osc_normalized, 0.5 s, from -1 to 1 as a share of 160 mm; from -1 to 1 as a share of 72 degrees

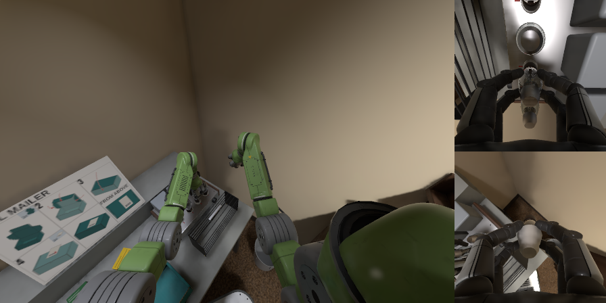R 624 -280 290, 46 -7 -88, -19 -98 -2, 17, tips 19 -17 145, 18 16 145, -18 16 145, -18 -18 145. L 608 -29 150, 0 -2 -100, 83 56 -1, 19, tips 19 17 145, 18 -18 145, -18 -16 145, -18 16 145. Base. Camera 112 -30 874, 70 -26 -67, -34 -94 0

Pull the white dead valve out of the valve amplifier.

[-0.003, 0.000, 0.002, 0.000, 0.000, 0.000, 0.96, 0.000, 0.000, 0.000, 0.006, 0.000, 0.000, 0.000, 0.000, 0.000, 0.006, 0.000, 0.000, -0.003, 0.003, -0.101, 0.000, 0.000, 0.000, 0.95, 0.000, 0.000, 0.000, 0.000, 0.000, 0.000, 0.000, 0.000, -0.006, -0.009, -0.005, -0.002, 0.000, 0.000, 0.000]
